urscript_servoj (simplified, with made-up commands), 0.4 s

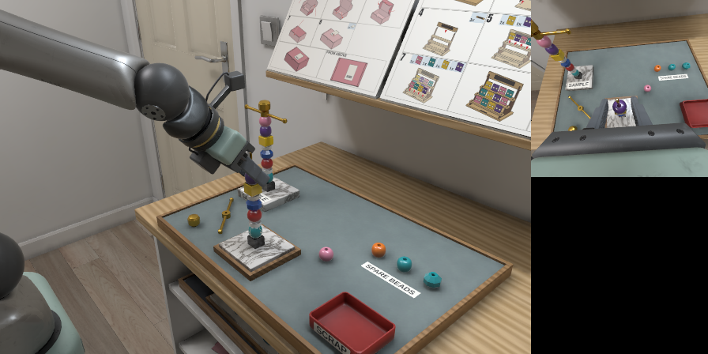R joints 19 -9 -17 121 33 39 -58, 441 -205 183, 64 0 -76, -1 -100 0, 40. Torso joints 376. Camera 30 -779 525, 54 71 -44, 78 -62 -4
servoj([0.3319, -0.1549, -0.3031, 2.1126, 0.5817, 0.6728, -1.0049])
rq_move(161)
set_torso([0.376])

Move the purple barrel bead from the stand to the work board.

servoj([0.3321, -0.1556, -0.3028, 2.1125, 0.5806, 0.6735, -1.0036])
rq_move(254)
